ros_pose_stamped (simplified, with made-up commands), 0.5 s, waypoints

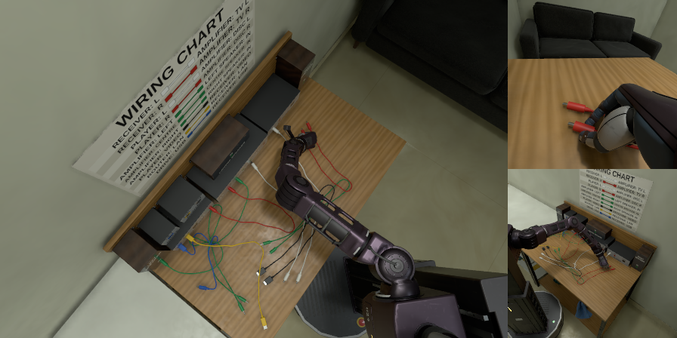R 148 -676 13, 4 -50 -87, -100 -8 0, 1, tips 13 29 104, 13 49 106, 6 36 59, -8 34 53, -17 33 48. Base. Camera 410 -252 1240, -3 -24 -97, -99 14 0
pose: {position: {x: 0.1475, y: -0.6761, z: 0.0126}, orientation: {x: 0.709, y: -0.656, z: 0.190, w: 0.177}}
gripper: {position: 0.0011}
thumb: {thumb_x: 0.0129, thumb_y: 0.0289, thumb_z: 0.1043}
index: {index_x: 0.0134, index_y: 0.0489, index_z: 0.1057}
middle: {middle_x: 0.0055, middle_y: 0.0365, middle_z: 0.0595}
ring: {ring_x: -0.0081, ring_y: 0.0335, ring_z: 0.0534}
little: {little_x: -0.0174, little_y: 0.0327, little_z: 0.0483}
base: {forward: 0.0000, left: 0.0000, turn_left: 0.000}

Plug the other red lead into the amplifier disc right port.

pose: {position: {x: 0.1473, y: -0.6761, z: 0.0387}, orientation: {x: 0.708, y: -0.657, z: 0.190, w: 0.177}}
gripper: {position: 0.0000}
thumb: {thumb_x: 0.0147, thumb_y: 0.0369, thumb_z: 0.1023}
index: {index_x: 0.0142, index_y: 0.0407, index_z: 0.1038}
middle: {middle_x: 0.0055, middle_y: 0.0365, middle_z: 0.0541}
ring: {ring_x: -0.0081, ring_y: 0.0335, ring_z: 0.0502}
little: {little_x: -0.0171, little_y: 0.0327, little_z: 0.0446}
base: {forward: 0.0001, left: 0.0000, turn_left: 0.000}
